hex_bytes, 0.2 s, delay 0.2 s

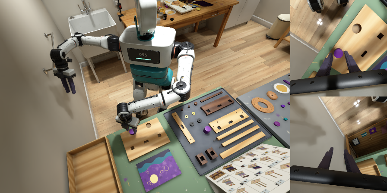R -576 705 585, -10 94 -33, 96 0 -28, 40. L -156 836 342, 0 100 0, 93 0 -36, 44. Base. Camera 906, -7 81 59, 100 8 0

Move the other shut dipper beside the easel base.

800800800800800800AFE8C59DE784836809796A86800800800
